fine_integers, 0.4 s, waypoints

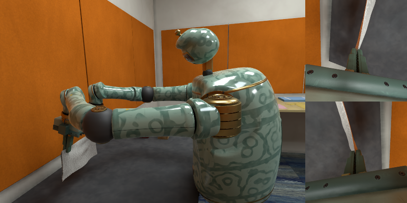R 636 -78 192, 26 -2 -97, 96 -7 26, 3. L 646 110 192, 26 -3 -97, -96 7 -26, 3. Base. Camera 171 787 493, 18 -97 -17, -98 -17 -5
63566,-7797,19249,21442,20027,2584,253,64608,11016,19156,-20078,21653,-2958,254,0,0,0

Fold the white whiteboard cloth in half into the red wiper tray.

67332,-9204,20222,19885,19522,4329,482,67444,9423,20310,-19450,20136,-4644,458,4,3,-1
